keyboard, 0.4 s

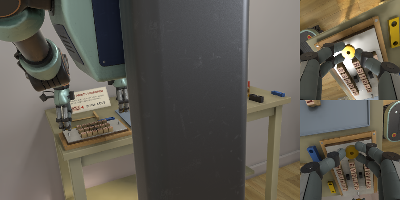R -139 386 1154, 0 100 0, 30 0 -95, 15, tips 0 -15 145, 12 16 147, -12 17 147. L -343 414 1071, 0 100 0, 3 0 100, 15, tips 0 16 145, 12 -16 147, -12 -16 146. Base. Camera 479, -2 30 95, 100 7 0

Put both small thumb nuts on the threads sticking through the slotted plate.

R> a20 f24 w1 q1 x15 L> a1 f1 x15
